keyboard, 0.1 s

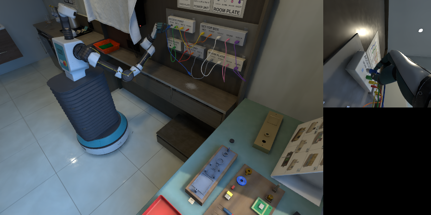R 10 470 1416, 100 -9 -3, -9 -100 -3, 2, tips 18 32 124, 16 55 126, 6 45 64, -10 43 57, -22 41 52. Base. Camera 1643, -5 68 73, 100 7 0

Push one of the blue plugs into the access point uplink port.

> d1 w3 k1 e1 j1 x2
